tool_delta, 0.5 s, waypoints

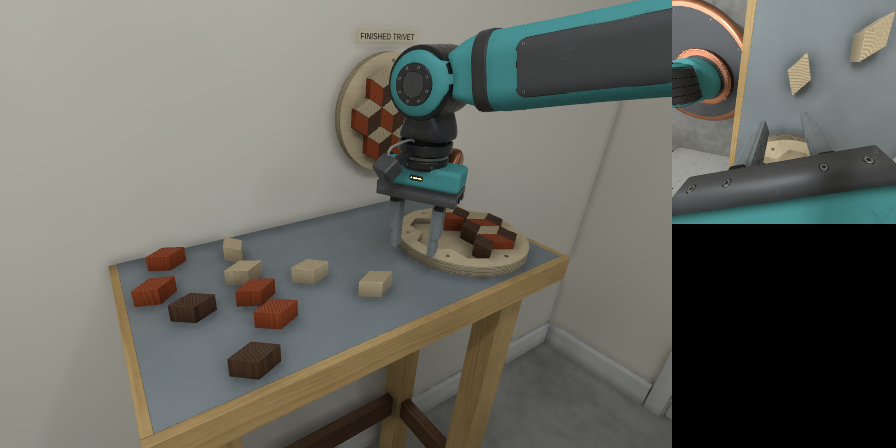R 121 273 508, 1 100 1, -87 0 49, 45. Camera 342, 1 44 90, 100 -2 0

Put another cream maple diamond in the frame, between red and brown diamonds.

R552534508500501501500
